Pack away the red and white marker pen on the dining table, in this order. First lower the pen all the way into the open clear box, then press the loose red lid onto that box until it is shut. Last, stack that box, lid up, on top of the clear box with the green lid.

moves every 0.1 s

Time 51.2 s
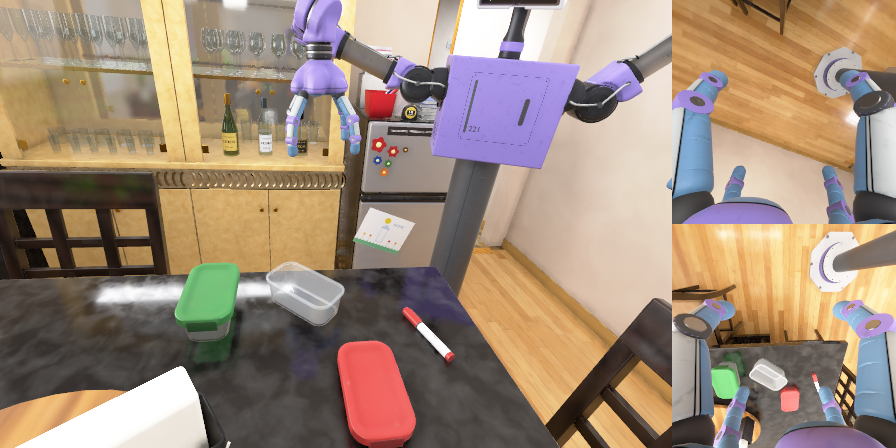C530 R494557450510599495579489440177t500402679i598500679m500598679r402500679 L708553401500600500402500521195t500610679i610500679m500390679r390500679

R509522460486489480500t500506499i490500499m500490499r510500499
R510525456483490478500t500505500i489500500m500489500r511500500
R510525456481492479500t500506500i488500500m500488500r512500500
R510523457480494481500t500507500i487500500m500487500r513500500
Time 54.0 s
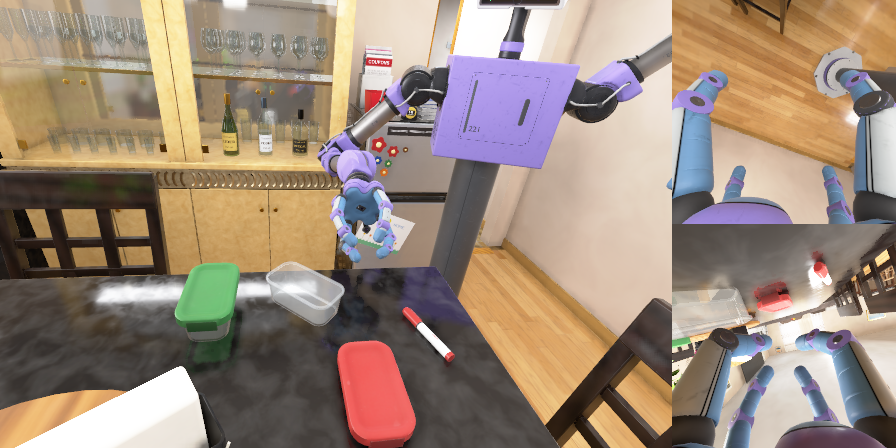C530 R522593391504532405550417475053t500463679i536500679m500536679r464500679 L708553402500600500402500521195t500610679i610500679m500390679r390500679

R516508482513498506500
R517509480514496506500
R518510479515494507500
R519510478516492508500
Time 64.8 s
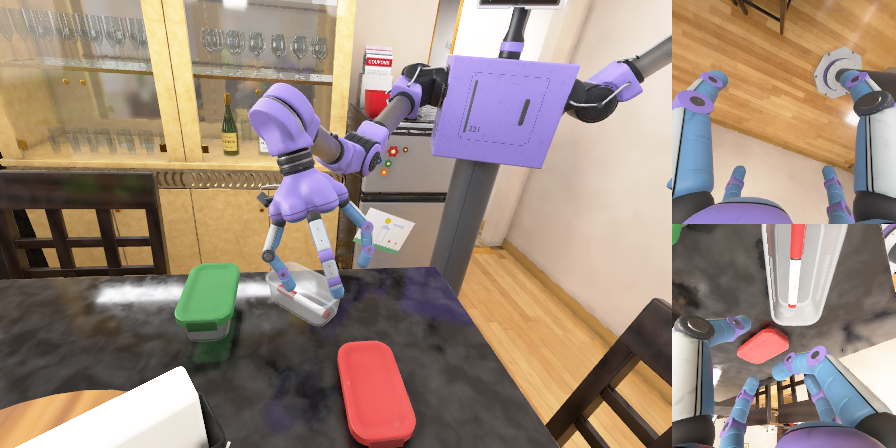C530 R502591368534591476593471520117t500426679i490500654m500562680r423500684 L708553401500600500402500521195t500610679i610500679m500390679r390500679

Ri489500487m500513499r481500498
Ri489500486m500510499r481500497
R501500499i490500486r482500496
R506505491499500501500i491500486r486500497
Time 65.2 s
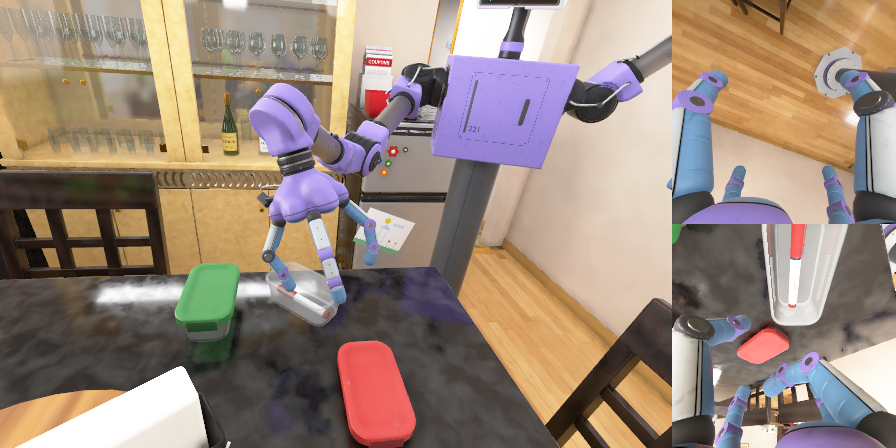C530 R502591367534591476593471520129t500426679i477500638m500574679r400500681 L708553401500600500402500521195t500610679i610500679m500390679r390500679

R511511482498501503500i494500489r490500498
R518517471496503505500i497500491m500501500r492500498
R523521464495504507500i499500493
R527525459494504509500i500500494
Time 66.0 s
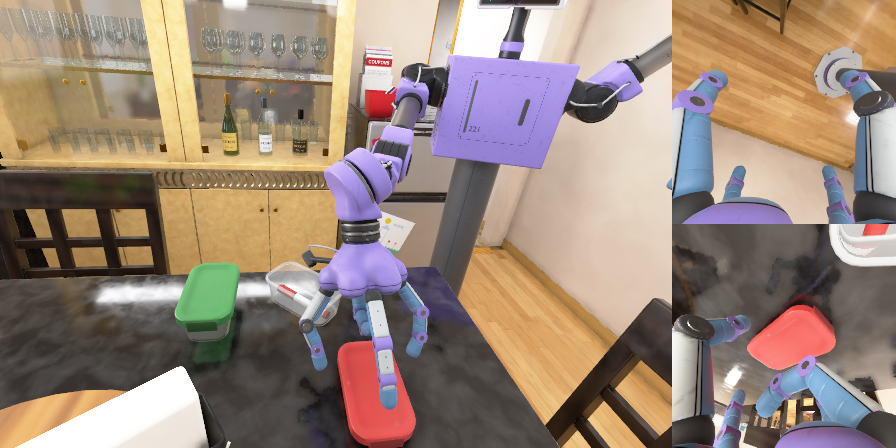C530 R519610337511592462599494515130t500425679i473500619m500575679r390500679 L708553401500600500402500521195t500610679i610500679m500390679r390500679

R511515482495502507500i501500494
R506508491497501504500
hold
Ri500500499
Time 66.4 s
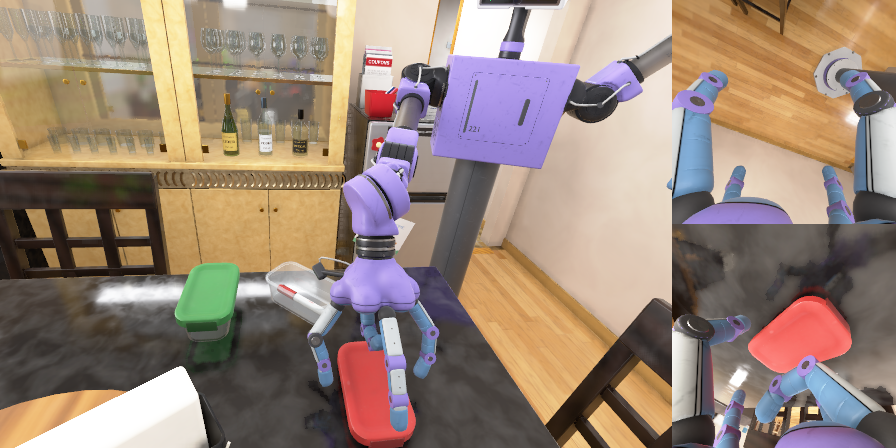C530 R521613333506591459599500514130t500425679i474500614m500575679r390500679 L708553401500600500402500521195t500610679i610500679m500390679r390500679

hold
R500501500
R500508500
R500515500499501500500
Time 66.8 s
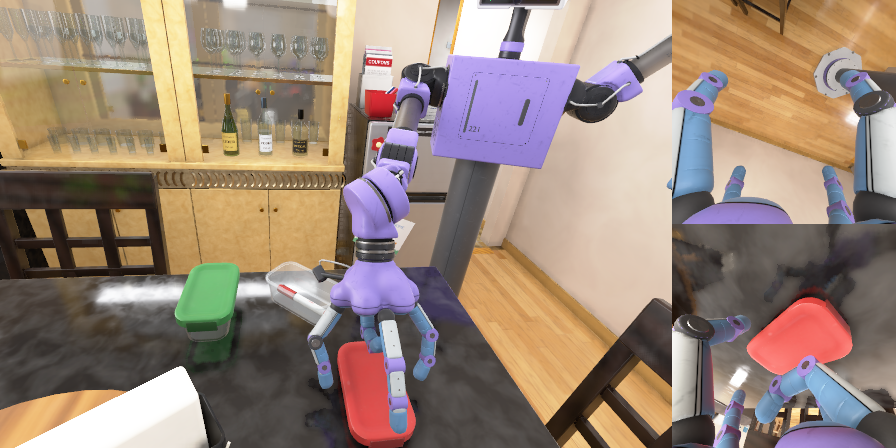C530 R521616333506591458599500514130t500425679i474500614m500575679r390500679 L708553401500600500402500521195t500610679i610500679m500390679r390500679

R500518500
R500515500
R500509500
hold
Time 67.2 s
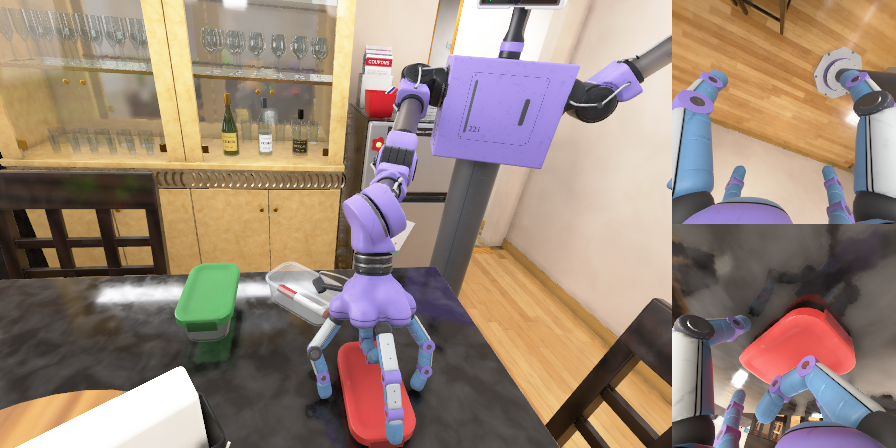C530 R521621333506590458599500513130t500425679i474500614m500575679r390500679 L708553401500600500402500521195t500610679i610500679m500390679r390500679

hold
Rt500514500m500485500
Rt500522500m500484500
Rm500485500
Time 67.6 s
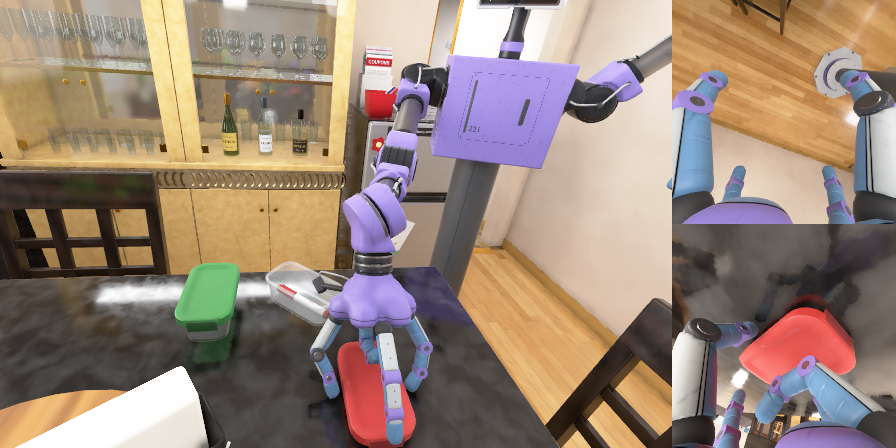C530 R521621333506590458599500513101t500442679i474500614m500562679r390500679 L708553401500600500402500521195t500610679i610500679m500390679r390500679

Rm500488499
Rm500491499
Rt500505499m500486499
Rt500508498m501486498
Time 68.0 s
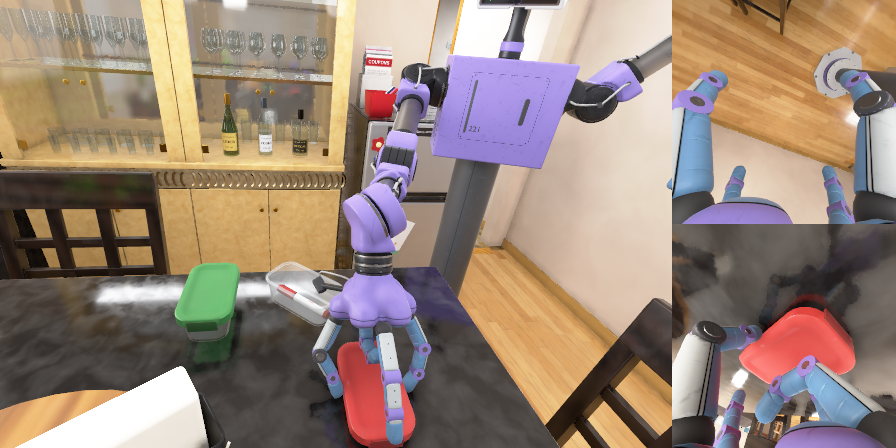C530 R521621333506590458599500513093t500445679i474500614m500557680r390500679 L708553401500600500402500521195t500610679i610500679m500390679r390500679

Rt500510498m501485498
Rt500513497m501483496
Rt500516496m501482496
Rt500518495
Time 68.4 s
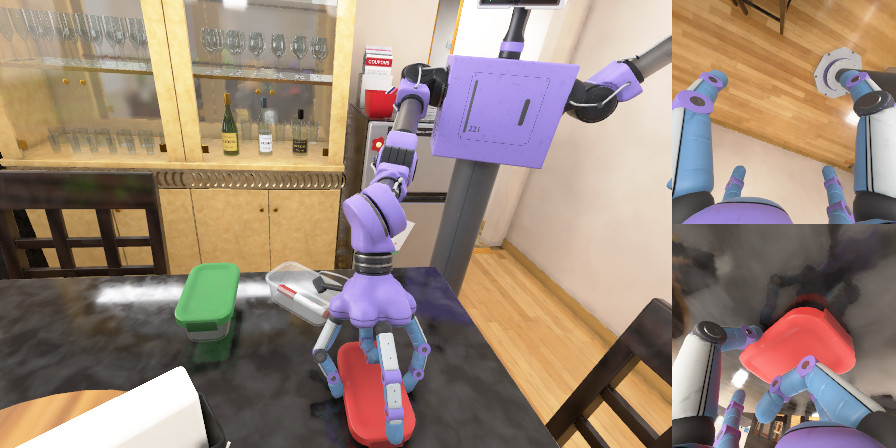C530 R521621333506590458599500513092t500446679i474500614m500557680r390500679 L708553401500600500402500521195t500610679i610500679m500390679r390500679

hold
R500498501500499500500
R498489503500497500500
R494478506501494500500
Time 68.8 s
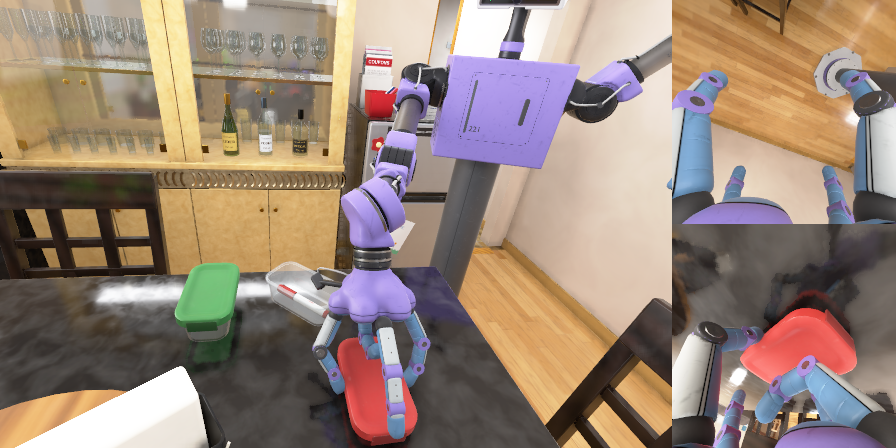C530 R520617334507590458599500516092t500447679i474500614m501559680r390500679 L708553401500600500402500521195t500610679i610500679m500390679r390500679

R486468513501489500500
R479463521501483500500
R473465531501480500500
R470469537501479499500
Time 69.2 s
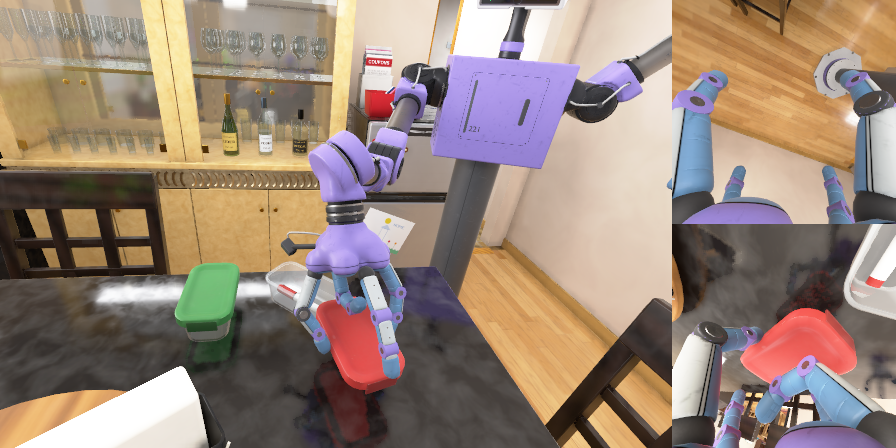C530 R512603345516591461592501540092t500448679i474500614m501559680r390500679 L708553401500600500402500521195t500610679i610500679m500390679r390500679

R468480542501479499500
R467488545501480499500
R467496548501480499500
R468501548500481499500
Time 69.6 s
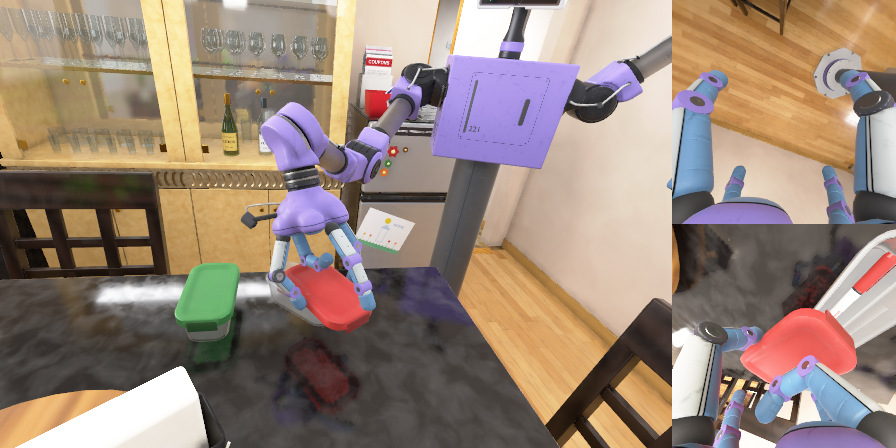C530 R499598365527591467576501565092t500448679i474500614m501559680r390500679 L708553401499600500402499521195t500610679i610500679m500390679r390500679

R471506546501482499500
R474508542501483499500
R481509532501487499500
R488508522501491499500
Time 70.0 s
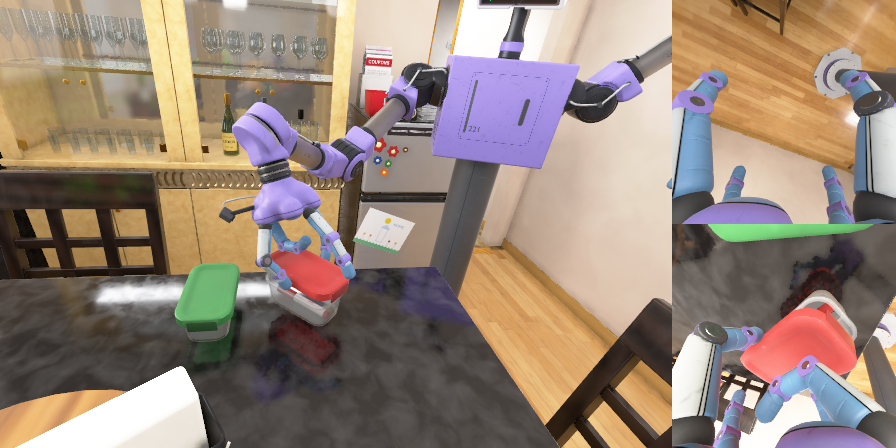C530 R490601381533590474560501580092t500448679i474500614m501559680r390500679 L708553402500600500402500521195t500610679i610500679m500390679r390500679

R494505511501495499500
hold
hold
hold
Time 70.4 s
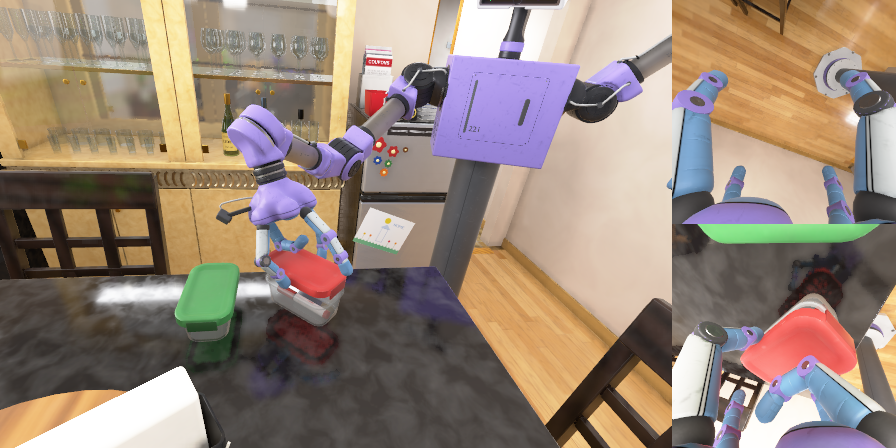C530 R489602383535590475558500581092t500448679i474500614m501559680r390500679 L708553401500600500402500521195t500610679i610500679m500390679r390500679

R501505500
R502510500499500501500
R503512501497500502500
R502510502496500503500
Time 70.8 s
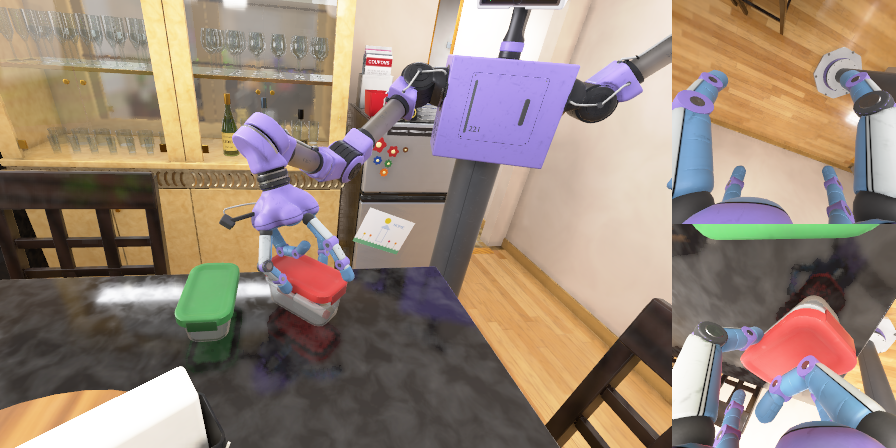C530 R490606383533590473558503581092t500448679i474500614m501559680r390500679 L708553401500600500402500521195t500610679i610500679m500390679r390500679

R501508502496500502500
R500507500
R500505500
R500503500
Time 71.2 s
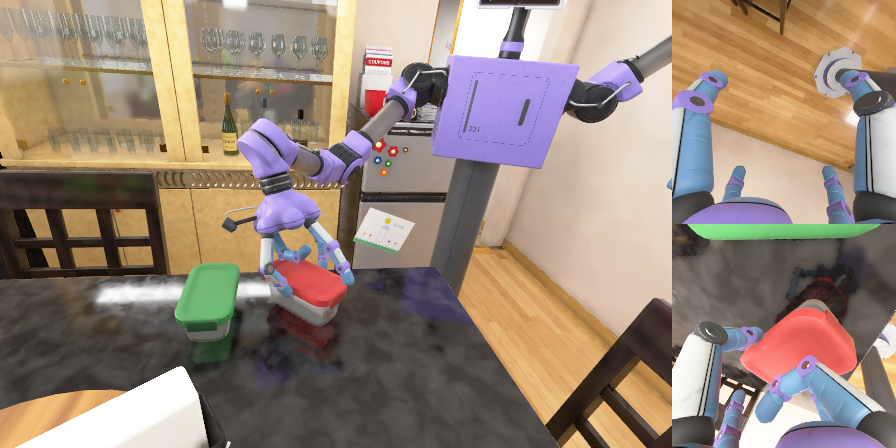C530 R490608383532590470558506581092t500448679i474500614m501559680r390500679 L708553401500600500402500521195t500610679i610500679m500390679r390500679

R500502499
R499501498
R499501498
R499501498501500500500
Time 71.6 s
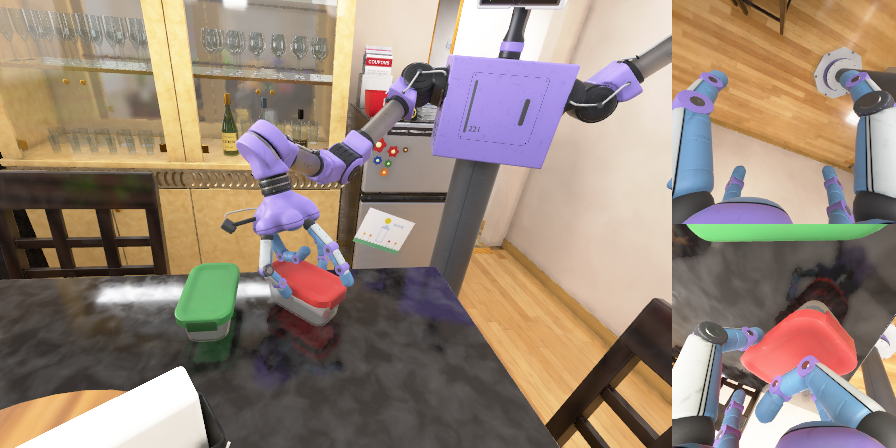C530 R489608383532590470558506581092t500449679i474500614m501560680r390500679 L708553402500600500402500521195t500610679i610500679m500390679r390500679

R499503498503500499500
R499504499504500498500t500499500m498487497
R499504499504500497500t500498500m497482496
R500504499504500497500
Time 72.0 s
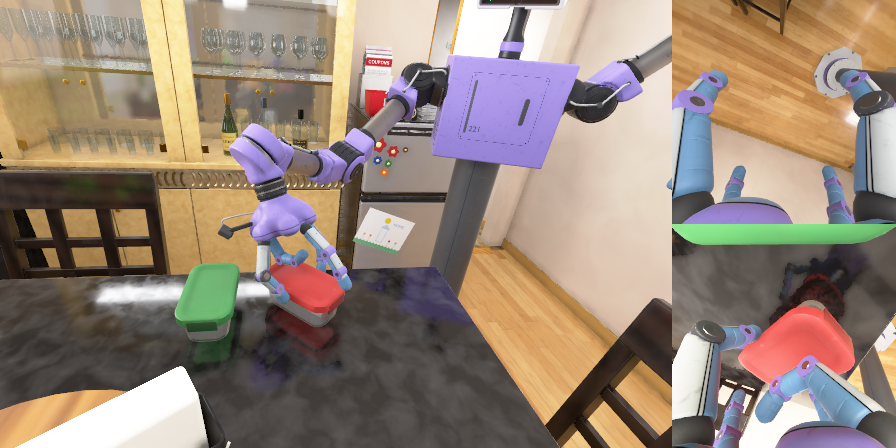C530 R489610382535590475558499581093t500442679i474500614m499555679r390500679 L708553402500600500402500521195t500610679i610500679m500390679r390500679

Rt500504500m499482496
R500501500t500511498m500483495
Rt500517497m502483495
hold
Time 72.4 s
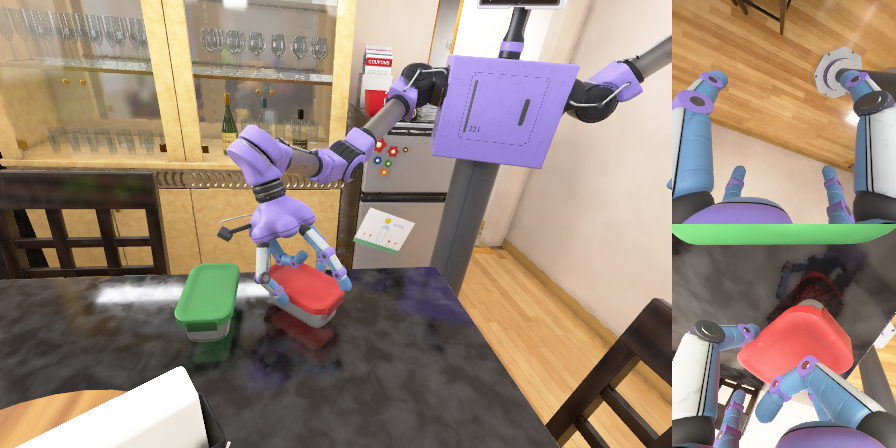C530 R489610382536590476558498581092t500442680i474500614m499554679r390500679 L708553401500600500402500521195t500610679i610500679m500390679r390500679

Rt500485499m500514500
Rt500476499m498515501
Rt500474499m496516501
Rt500489499m499513499
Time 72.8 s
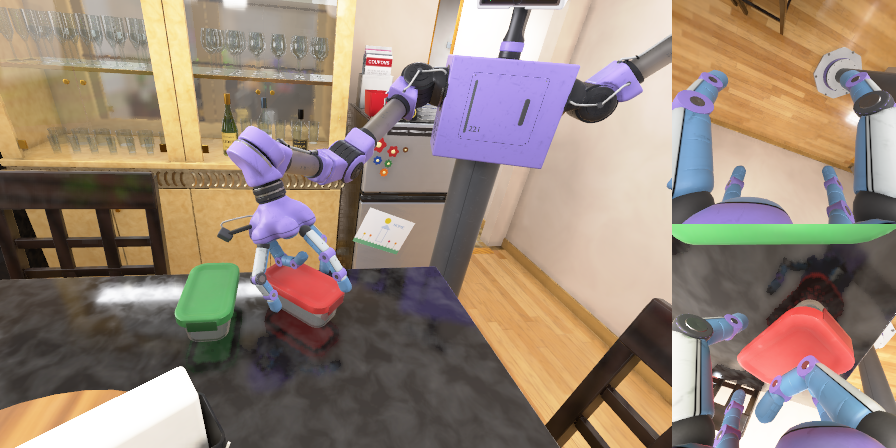C530 R489611382536590477558498582130t500419679i474500614m497569680r390500679 L708553401500600500402500521195t500610679i610500679m500390679r390500679

Rt500505500m501504499
Rt500510500m503500499
Rt500509500
Rt500505500m501498500
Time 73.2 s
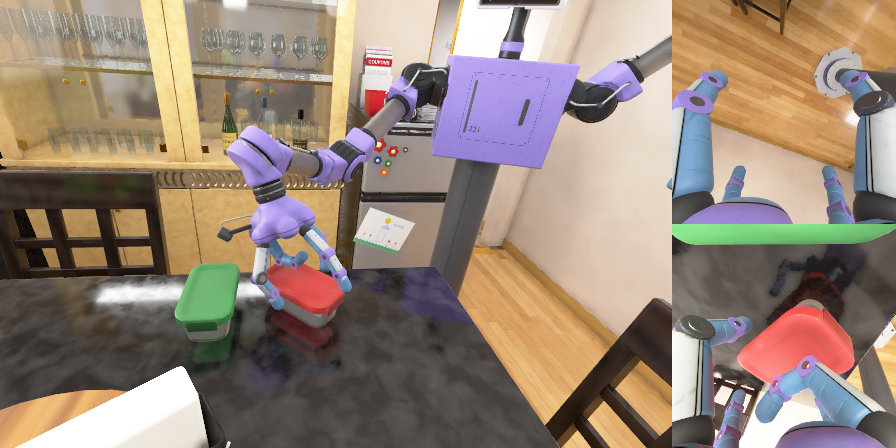C530 R489611382536590477558498582123t500428679i474500614m500571679r390500679 L708553401500600500402500521195t500610679i610500679m500390679r390500679

hold
hold
hold
R509502494
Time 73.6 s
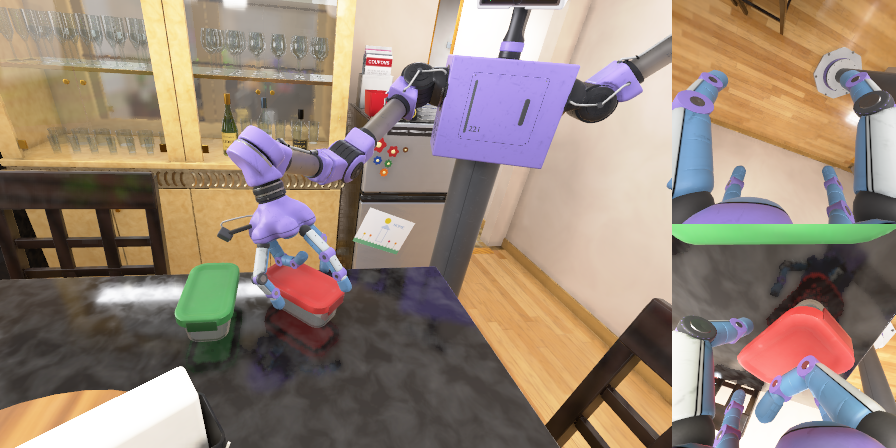C530 R489611382536590477558498581121t500430679i474500614m500570679r390500679 L708553401500600500402500521195t500610679i610500679m500390679r390500679

R517504487499500501500
R521505484
R520505485499500501500
R513507490
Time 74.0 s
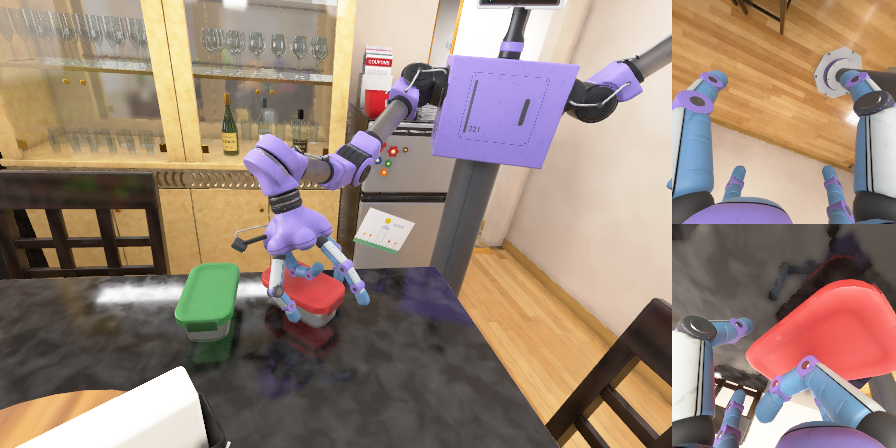C530 R498613375535590476558500582121t500430679i474500614m500570679r390500679 L708553401500600500402500521195t500610679i610500679m500390679r390500679

R506510496
R502510499
R501508499
R502509499500500500500i501500500
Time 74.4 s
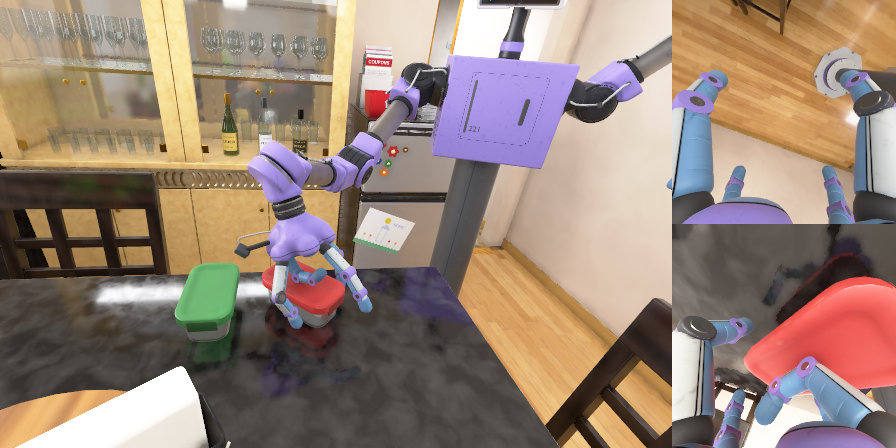C530 R498615375534591475558500581121t500430679i473500612m500570679r390500679 L708553402500600500402500521195t500610679i610500679m500390679r390500679

R503511499i502499501
R503512499i503499503
R503513499i504498506
Ri505498509
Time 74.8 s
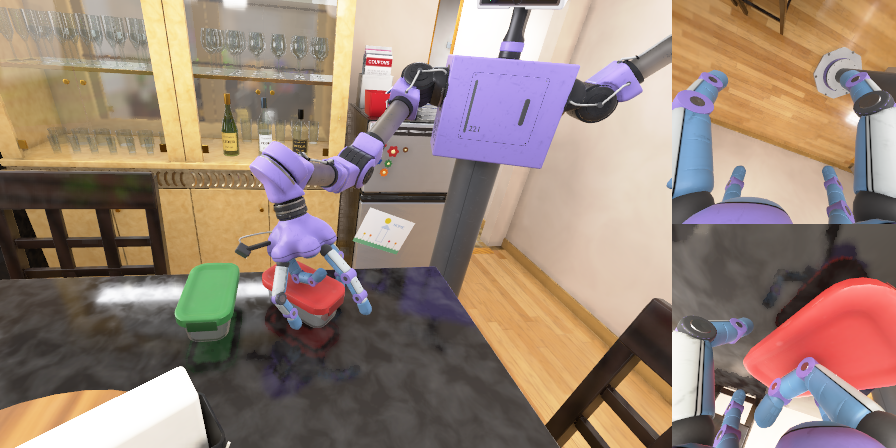C530 R498616375532592476558501581121t500430679i473500610m500570679r390500679 L708553402500600500402500521195t500610679i610500679m500390679r390500679

Ri505497510
Ri505496511
Ri506496510
hold
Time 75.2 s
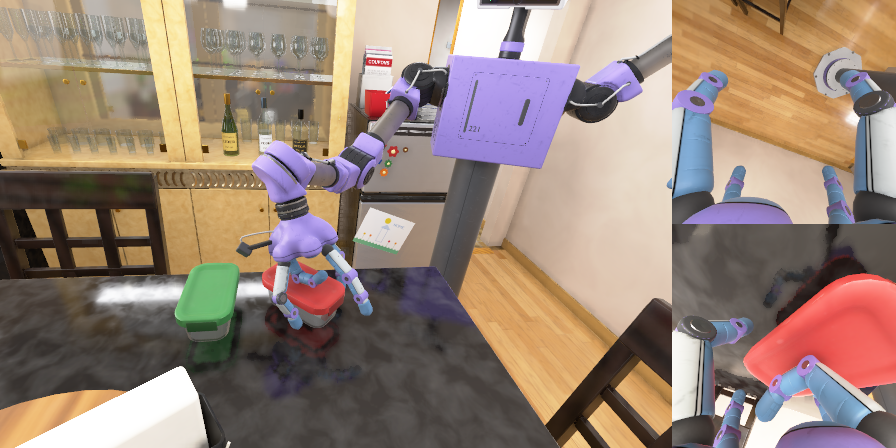C530 R498616375531592476559501581121t500430679i474500615m500570679r390500679 L708553402500600500402500521195t500610679i610500679m500390679r390500679

R502509500i505496507
R501505501i505497505
R499501501i503498502
R498498501i502500499
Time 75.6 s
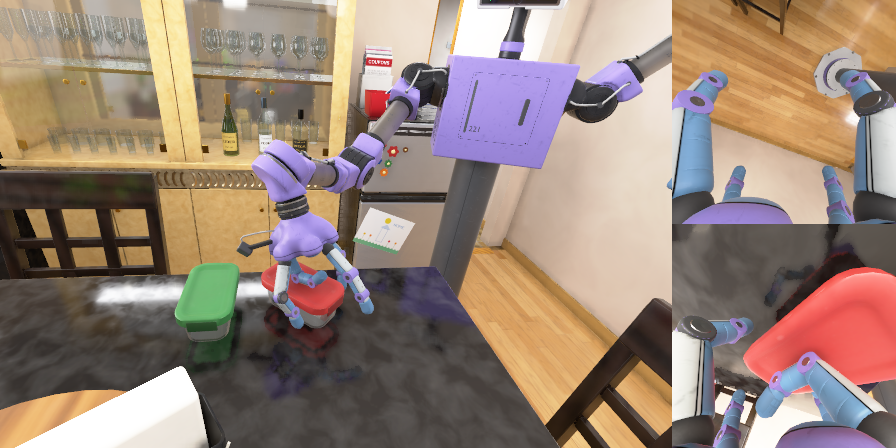C530 R499615375532592476558501581121t500430679i477498617m500570679r390500679 L708553401500600500402500521195t500610679i610500679m500390679r390500679

R498495501i499502496
R497493502i496504493
R490492507500500500500i497502496
R481492513502500502500i498500499
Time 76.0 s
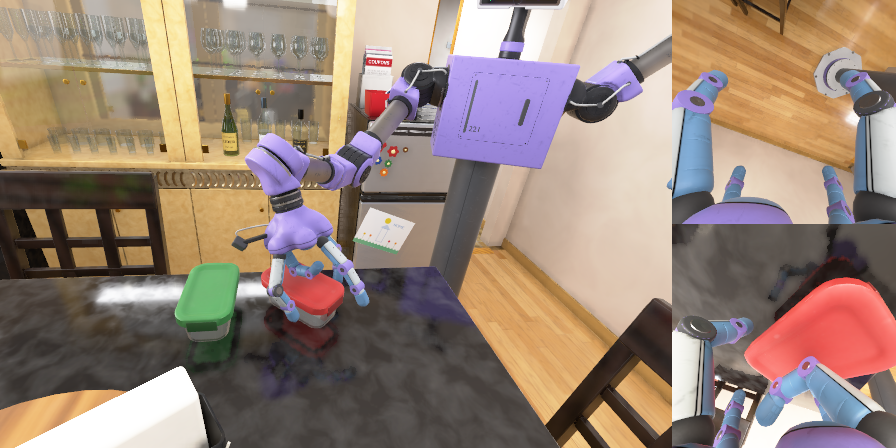C530 R495612377533591476558500581121t500430679i474501611m500570679r390500679 L708553401500600500402500521195t500610679i610500679m500390679r390500679

R477493515502500503500i500499502
R480494513502500502500
R489497508
R496499503
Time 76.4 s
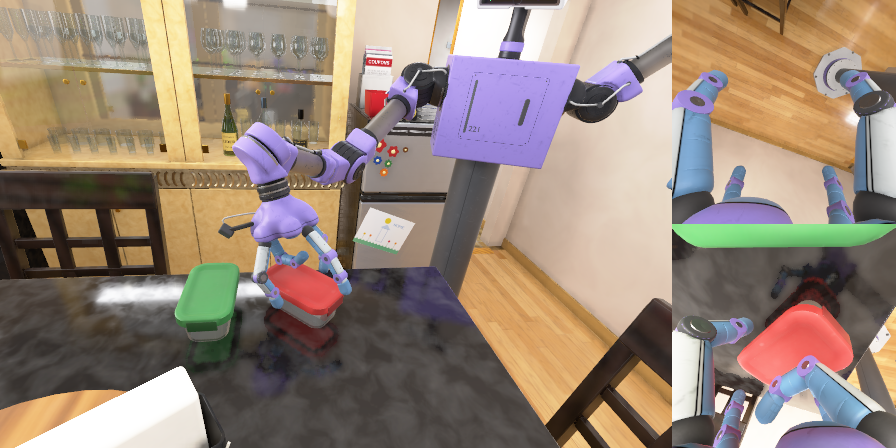C530 R489610382531593478558500581121t500430679i474500613m500570679r390500679 L708553401500600500402500521195t500610679i610500679m500390679r390500679

hold
hold
Rt500514500m500487500
Rt500518500m500486500
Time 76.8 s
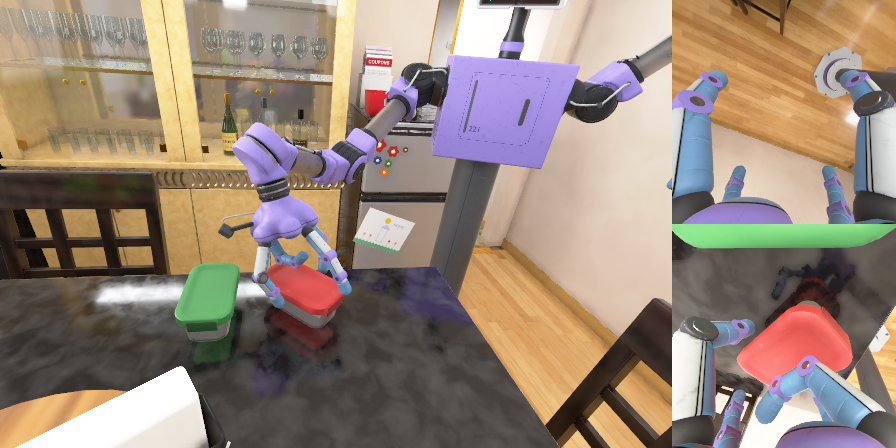C530 R489610382531593478558500581108t500437679i474500613m500564679r390500679 L708553401500600500402500521195t500610679i610500679m500390679r390500679

Rm500487500
Rm500491500
Rt500506499m501489499
Rt500508499m501486499
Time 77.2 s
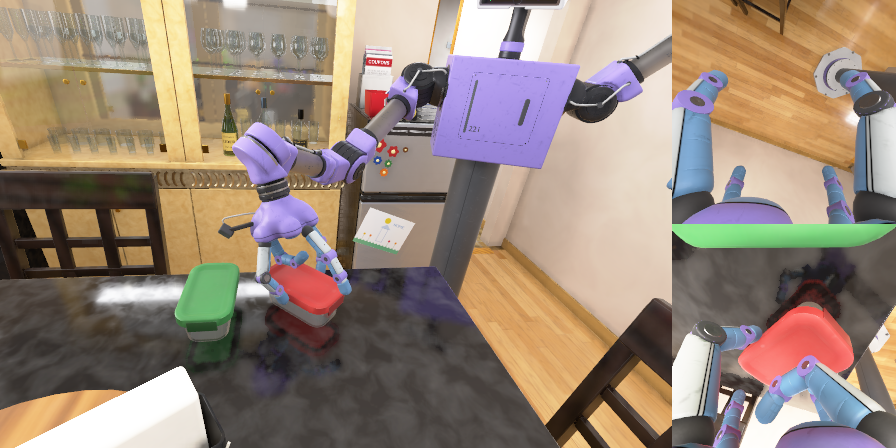C530 R489610382531593478558500581093t500445679i474500613m500558680r390500679 L708553401500600500402500521195t500610679i610500679m500390679r390500679

Rt500511498m501485498
Rt500513497m501484497
Rt500515496m501482496
Rt500516495
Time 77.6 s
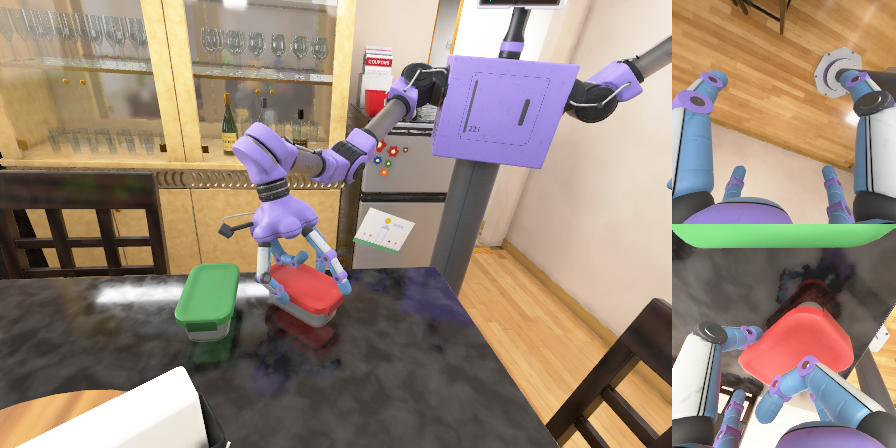C530 R489610382531593478558499581092t500446679i474500613m500558680r390500679 L708553401500600500402500521195t500610679i610500679m500390679r390500679

hold
hold
R498490499500501501500
R494478497500504501500
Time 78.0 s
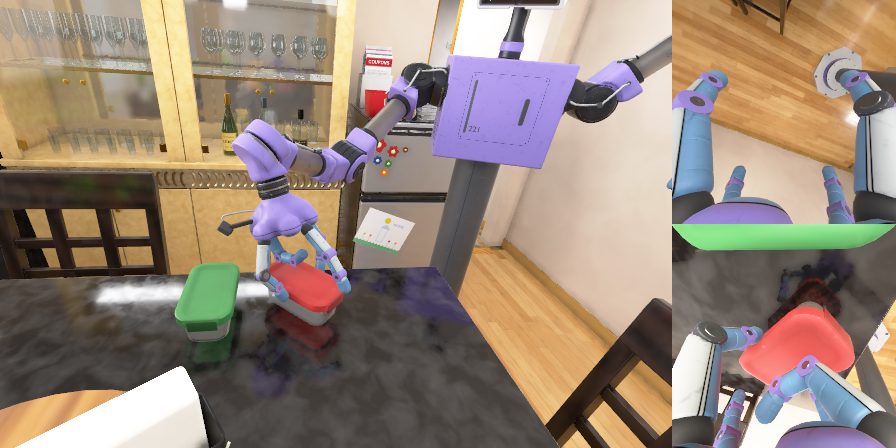C530 R488608381530593478559500580092t500447679i474500613m501559680r390500679 L708553401500600500402500521195t500610679i610500679m500390679r390500679

R485467493500511500500
R476462490500518500500
R465463489500523500500
R458467489500525501500
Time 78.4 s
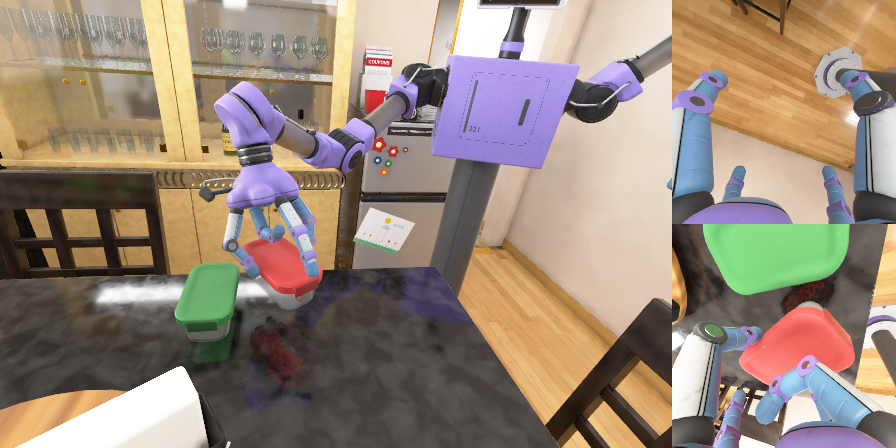C530 R475592377523593471580499560092t500447679i474500613m501559680r390500679 L708553401500600500402500521195t500610679i610500679m500390679r390500679

R452477491500525501500
R448487493499525500500
R448495495499524500500
R453500496499522501500
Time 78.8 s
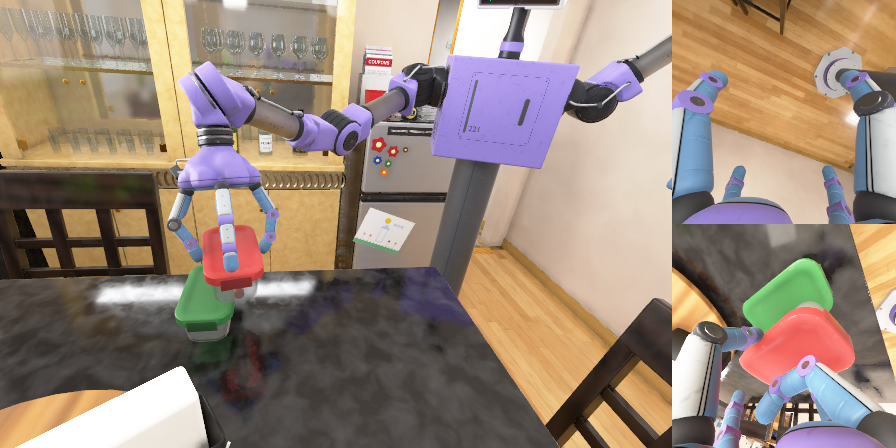C530 R454588374513593465596498529092t500447679i474500613m501559680r390500679 L708553401500600500402500521195t500610679i610500679m500390679r390500679

R464503496499517502500
R475504497499512502500
R487503498499507502500
hold
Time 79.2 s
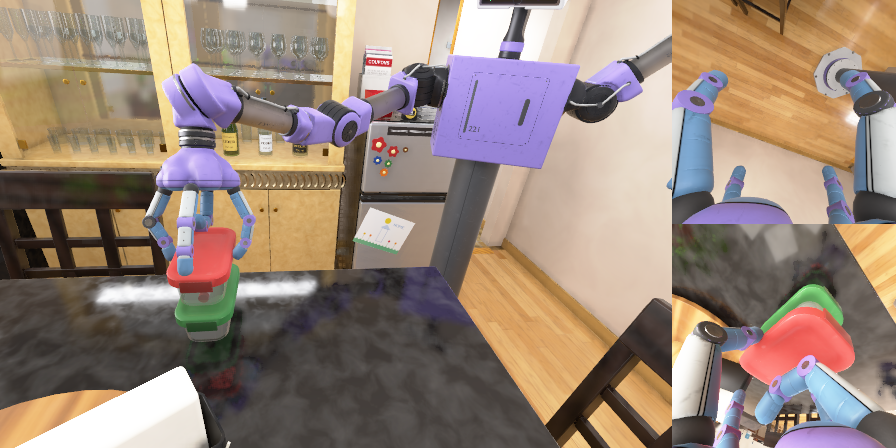C530 R444589374506593463599499513092t500447679i474500613m501559680r390500679 L708553401500600500402500521195t500610679i610500679m500390679r390500679

R499501500
hold
hold
hold
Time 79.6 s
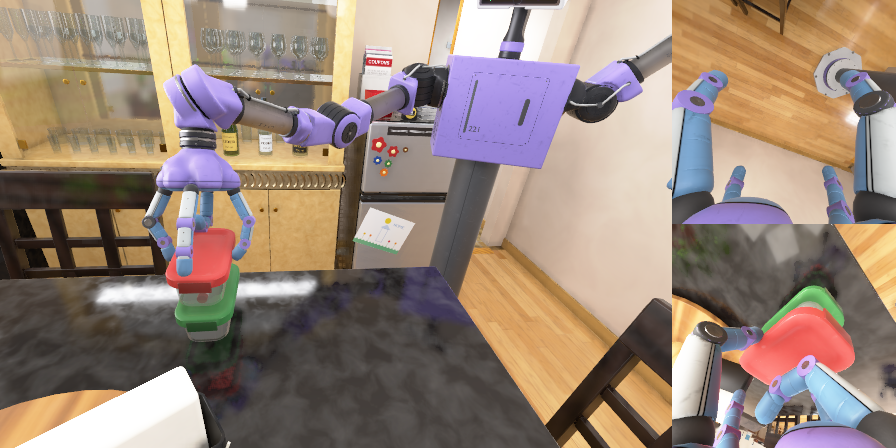C530 R444589374505593463599500513092t500447679i474500613m501559680r390500679 L708553401500600500402500521195t500610679i610500679m500390679r390500679

R501505500500500498500
R501510500499501497500
R500512500
R500510500
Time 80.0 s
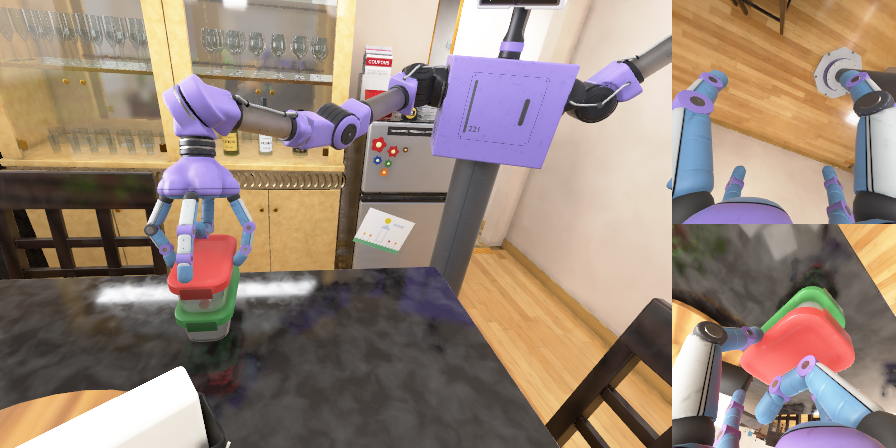C530 R444593374507592462599497513092t500447679i474500613m501559680r390500679 L708553401500600500402500521195t500610679i610500679m500390679r390500679

R501506500
hold
R500502500
hold
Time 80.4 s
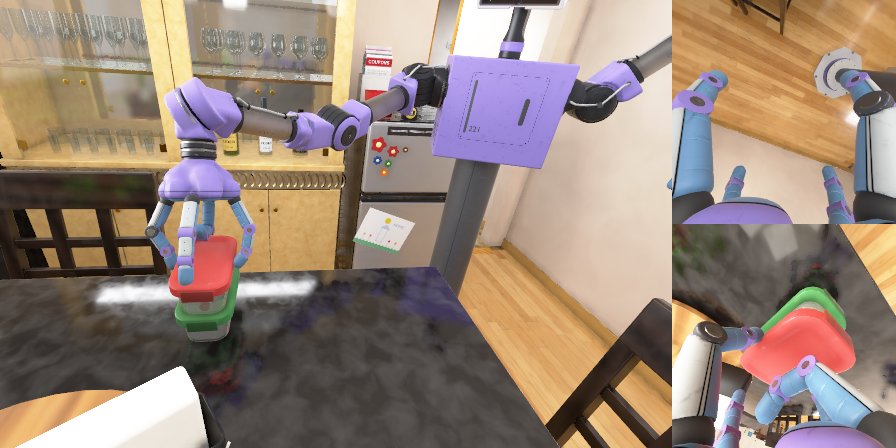C530 R444594373507592462599498513092t500448679i474500613m501559680r390500679 L708553401500600500402500521195t500610679i610500679m500390679r390500679

Rt500485500m500513500
Rt500477500m500516500
Rt500475500m500517500
R500501500500500499500t500485499m500509499
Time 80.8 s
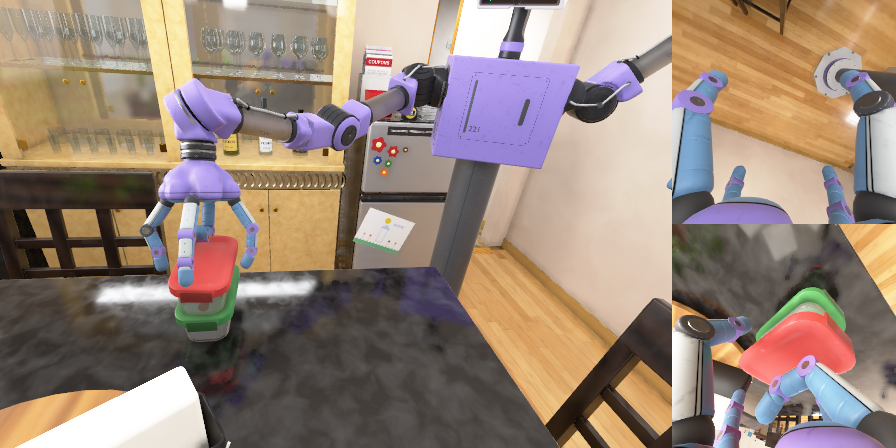C530 R444594373507592462599497513130t500425679i474500613m501574680r390500679 L708553401500600500402500521195t500610679i610500679m500390679r390500679

Rt500499500m499499499
Rt500506500m499495499
Rt500507501
hold
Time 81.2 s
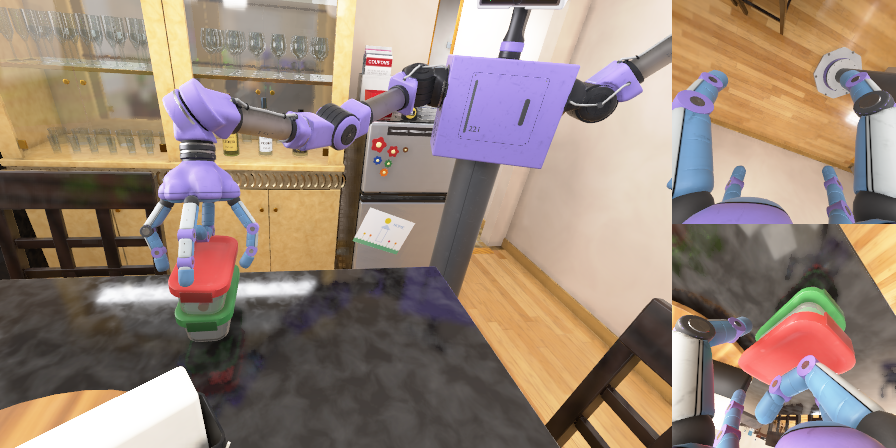C530 R444594373508592462599497513122t500429679i474500613m500571679r390500679 L708553401500600500402500521195t500610679i610500679m500390679r390500679

hold
hold
R500489500
R500478500
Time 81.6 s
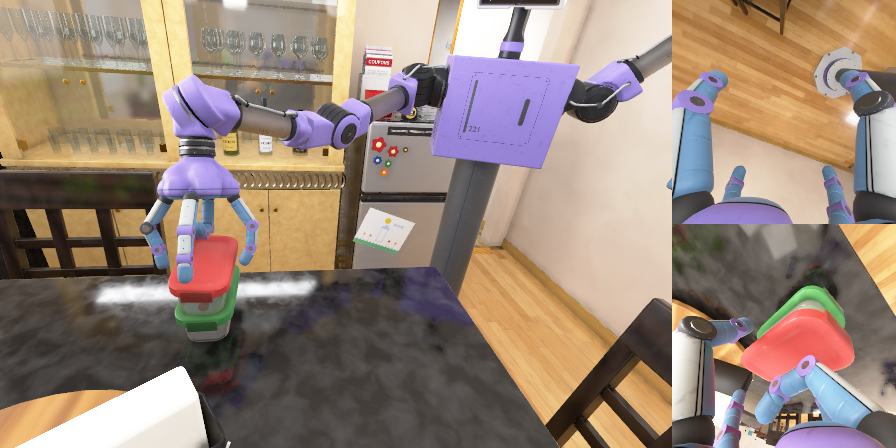C530 R444591373508592462599497512121t500430679i474500613m500571679r390500679 L708553401500600500402500521195t500610679i610500679m500390679r390500679

R500469500
R501465500
R501460500
R500459500
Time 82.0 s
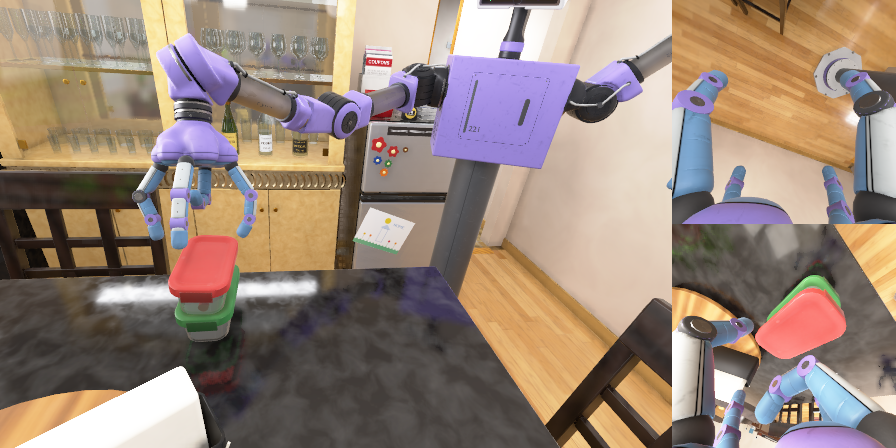C530 R445575373508592461599497512121t500430679i474500613m500571679r390500679 L708553401500600500402500521195t500610679i610500679m500390679r390500679

R500466500
R500477500
R500489500
R500496500
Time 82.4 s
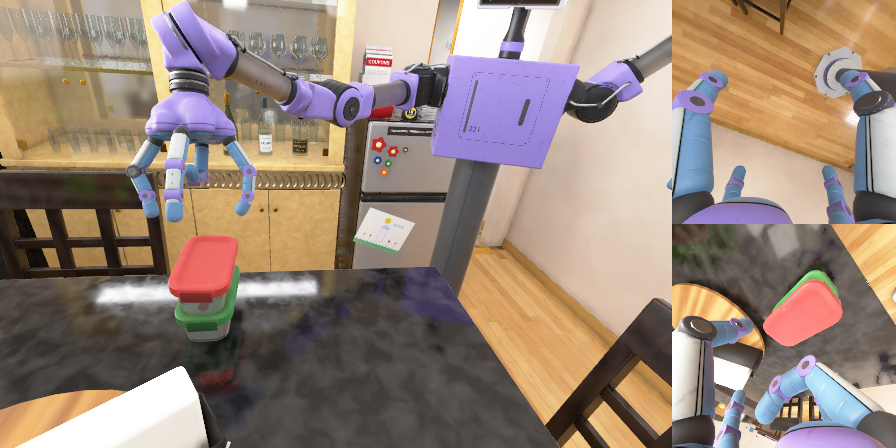C530 R445567374508592462599497513121t500430679i474500613m500571679r390500679 L708553401500600500402500521195t500610679i610500679m500390679r390500679

hold
hold
hold
hold
